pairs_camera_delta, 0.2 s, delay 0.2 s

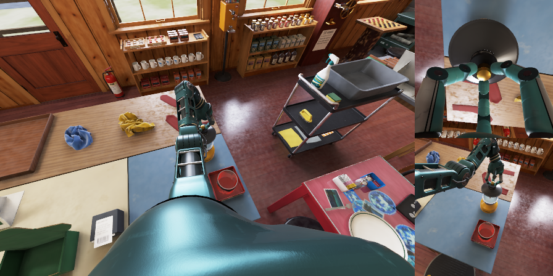R -26 -61 814, -1 58 81, -100 -1 0, 25, tips 0 -21 152, 18 11 152, -17 10 152. Camera 1710, 0 -58 -81

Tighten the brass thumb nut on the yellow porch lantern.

position x=+0 y=+1 z=+0 rotation rx=+0.1 ry=-30.0 rz=-42.0 grip=+5 thumb thumb_x=+0 thumb_y=-2 thumb_z=+0 index index_x=+1 index_y=+1 index_z=-1 middle middle_x=-3 middle_y=+2 middle_z=+0
